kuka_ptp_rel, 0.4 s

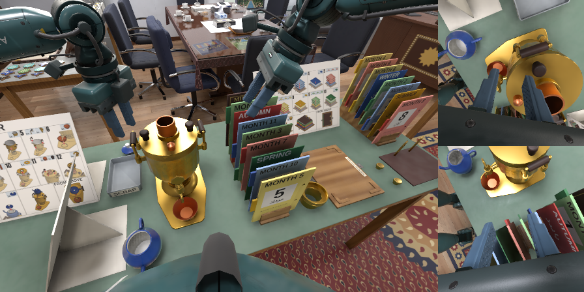R joints 129 28 -128 91 -35 57 125, 491 -71 365, 0 43 -90, 100 4 3, 44. L joints 107 47 -99 100 -78 91 -54, 468 218 321, 1 -1 -100, 96 -27 1, 32. Torso joints 479. Base. Head 0 45. Camera 111 0 610, 71 0 -70, 0 -100 0

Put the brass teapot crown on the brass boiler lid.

R: PTP_REL {A1 0.42, A2 11.60, A3 2.25, A4 2.47, A5 -10.68, A6 12.23, A7 -4.44}
R: GRIP(64.0)
L: PTP_REL {A1 1.54, A2 4.31, A3 1.58, A4 6.37, A5 0.78, A6 2.08, A7 -13.38}
